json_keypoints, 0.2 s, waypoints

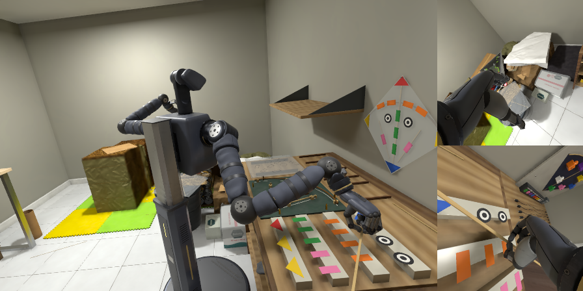R 126 -741 935, -24 -5 -97, 10 -99 3, 0, tips 17 36 107, 19 53 108, 7 45 64, -10 43 57, -22 42 52. L 319 499 1175, 0 0 -100, -97 -26 0, 96, tips 15 12 123, 21 -106 124, 4 -106 125, -13 -107 122, -28 -104 102. Base. Camera -547 -888 1427, 64 72 -27, 72 -68 -11
{"right": {"points": [155.0, -734.5, 1051.7, 125.5, -730.7, 935.0, 127.4, -750.6, 935.6], "thumb": [17.5, 36.0, 106.7], "index": [19.0, 52.6, 108.0], "middle": [6.6, 44.8, 64.1], "ring": [-9.9, 42.9, 57.3], "little": [-21.9, 41.6, 52.0]}, "left": {"points": [318.7, 499.9, 1294.7, 262.8, 484.3, 1174.8, 374.8, 514.4, 1174.7], "thumb": [15.1, 12.0, 123.1], "index": [21.1, -105.7, 124.2], "middle": [4.0, -106.2, 125.3], "ring": [-12.5, -106.9, 121.5], "little": [-28.1, -104.4, 102.2]}, "base": [0.0, 0.0, 0.000]}

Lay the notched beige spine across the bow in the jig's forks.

{"right": {"points": [168.3, -696.2, 1055.2, 138.4, -699.6, 938.6, 145.9, -718.8, 939.0], "thumb": [18.4, 42.7, 103.0], "index": [20.2, 46.8, 104.3], "middle": [6.6, 44.8, 63.4], "ring": [-9.9, 43.5, 56.2], "little": [-21.8, 41.6, 51.4]}, "left": {"points": [318.7, 500.1, 1294.6, 262.8, 484.4, 1174.7, 374.8, 514.5, 1174.6]}}
